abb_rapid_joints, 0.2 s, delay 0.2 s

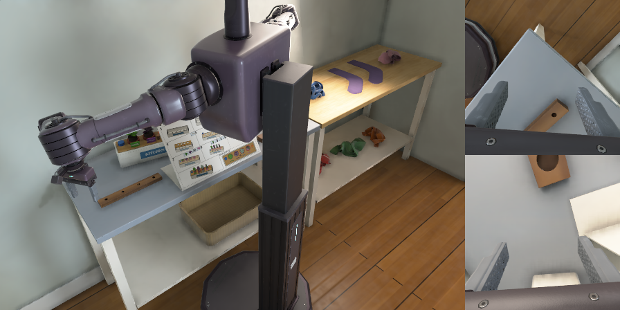R joints 89 78 -112 100 -68 -4 55, 407 -421 168, 1 0 -100, -83 55 0, 76. L joints 78 64 -98 91 -71 -5 43, 463 368 157, 0 0 -100, 96 28 0, 75. Torso joints 867. Base. Camera -492 840 985, 46 -66 -59, -84 -55 -4
T_ROB_R: MoveAbsJ [89.5,77.7,-111.6,100.4,-67.6,-4.0,55.5], vmax, fine, tool0;
T_ROB_R: g_MoveTo 76.0;
T_ROB_L: MoveAbsJ [78.2,64.1,-98.1,91.2,-71.0,-5.5,42.6], vmax, fine, tool0;
T_ROB_L: g_MoveTo 74.5;
Set_torso [867.4];
Set_base [0.0,0.0,0.0];

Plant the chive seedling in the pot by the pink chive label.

T_ROB_R: MoveAbsJ [87.5,91.8,-110.8,97.3,-66.4,-2.7,38.5], vmax, fine, tool0;
T_ROB_L: MoveAbsJ [78.2,64.0,-98.1,91.1,-71.0,-5.4,42.6], vmax, fine, tool0;
Set_base [0.0,-0.1,0.0];
